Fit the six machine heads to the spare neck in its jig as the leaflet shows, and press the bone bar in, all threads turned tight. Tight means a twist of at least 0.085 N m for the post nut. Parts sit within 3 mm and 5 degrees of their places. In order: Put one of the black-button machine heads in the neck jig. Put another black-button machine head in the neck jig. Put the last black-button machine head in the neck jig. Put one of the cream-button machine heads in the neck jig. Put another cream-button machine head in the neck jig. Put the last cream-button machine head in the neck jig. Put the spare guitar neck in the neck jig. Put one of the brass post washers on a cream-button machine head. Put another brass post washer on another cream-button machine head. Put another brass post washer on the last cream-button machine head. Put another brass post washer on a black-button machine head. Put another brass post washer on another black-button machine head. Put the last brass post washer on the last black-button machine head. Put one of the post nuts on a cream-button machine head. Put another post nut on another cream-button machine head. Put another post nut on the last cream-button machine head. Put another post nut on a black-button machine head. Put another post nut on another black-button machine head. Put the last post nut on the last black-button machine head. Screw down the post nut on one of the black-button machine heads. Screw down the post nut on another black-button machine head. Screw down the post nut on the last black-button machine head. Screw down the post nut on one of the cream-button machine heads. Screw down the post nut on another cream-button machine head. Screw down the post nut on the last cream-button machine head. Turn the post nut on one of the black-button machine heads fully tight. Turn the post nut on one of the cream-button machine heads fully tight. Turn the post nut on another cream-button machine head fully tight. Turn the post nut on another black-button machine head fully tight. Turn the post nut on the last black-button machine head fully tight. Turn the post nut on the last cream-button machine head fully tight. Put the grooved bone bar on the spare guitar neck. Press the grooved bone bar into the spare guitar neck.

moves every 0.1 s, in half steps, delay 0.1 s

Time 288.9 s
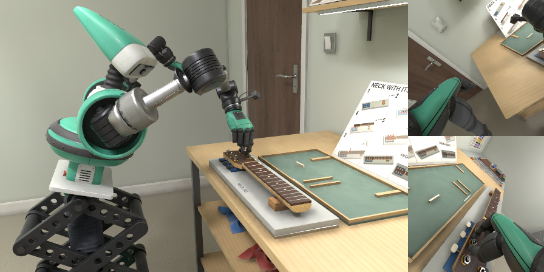C514 R536590551500600501543500410008t515529624i516559625m507545563r490543556l478542551e504519496 L484551633500600501404500473096t515512623i521394624m504394625r487393622l472396602e415547682

R500496500500400500500t500495500m500499503r500499503e481490428
R500494500502384500500t500498500m500499507r500498507l501498506
R498496500500378500500t500502500r500499504l501500504e468508393
R498498500500378500500r500499503l501500502
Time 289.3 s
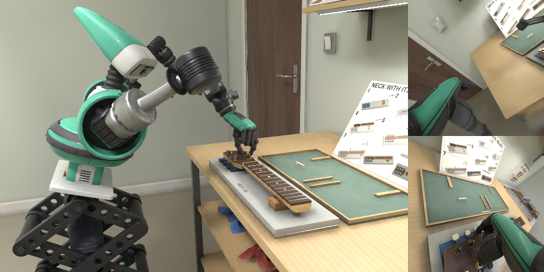C514 R537589551500600501593501463014t515526624i515566626m507543569r490541562l479540556e500519479 L484551633500600501404500473096t515512623i521394624m504394625r487393622l472396602e415548682

R498498502500378500500m499500502r500500502l500500502e464540388
R498498500502380500500m499500502
R500498500502386500500m500500502r500500502e463552412
R500502500502392500500m500500502r500500502l500500502
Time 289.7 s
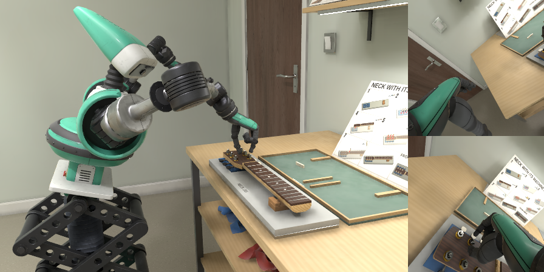C514 R536589551500600500591500542013t515527624i515566626m506543572r490541564l478540558e493527459 L484551632500600501404500473096t515512623i521394624m504394625r487393622l472396602e415547682

R502500502502400500500m500500502
R500498502502404502500m500500502
R500498500502404502500r500500501e511552491
R500498502502402502500e525566505 Le500498498
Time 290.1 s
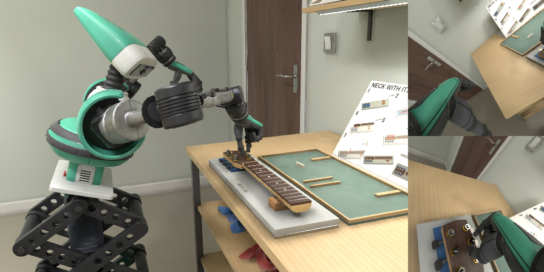C514 R536589551500600499551500586012t515527624i515566626m506543574r490541565l478540559e491534454 L484551633500600501404500473096t515512623i521394624m504394625r487393622l472396602e415548682

R500500500502396502500e537570522
R500500500500388502500
R498502500500382502500
R498500502500378502500
